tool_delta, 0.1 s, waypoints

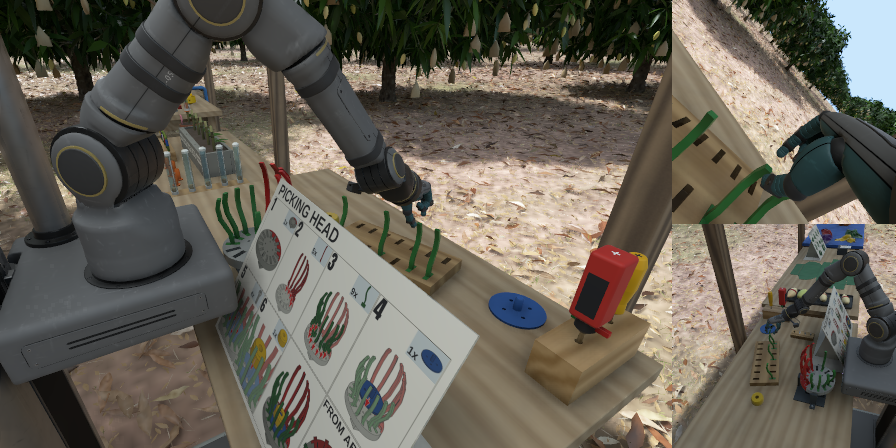R 167 331 669, 22 95 24, 65 -32 69, 14, tips 13 21 104, 13 58 106, 5 37 62. Base. Camera 479, 0 46 89, 100 0 0

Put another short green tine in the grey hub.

R500500521500500500489t500507500i501490500m500499499 B500500500
